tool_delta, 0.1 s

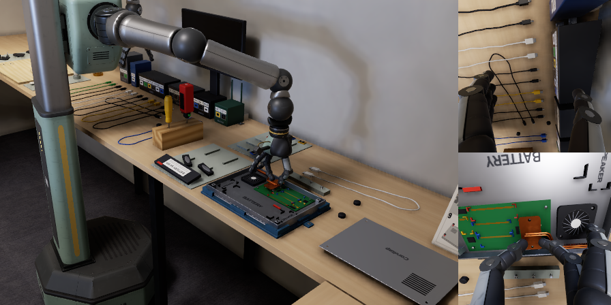R 165 704 1331, 0 100 -1, -67 1 74, 17, tips 0 -21 145, 23 87 141, 0 14 147, -23 90 140. L -430 567 2256, 0 100 0, 87 0 50, 126, tips 0 76 145, 23 -74 147, 0 -74 147, -23 -74 147. Base. Camera 1532, 1 42 91, 100 -2 0

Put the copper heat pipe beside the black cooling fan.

R500501503500500500485t500506498i500500500m500492497r500503497 L500500500 B500500500
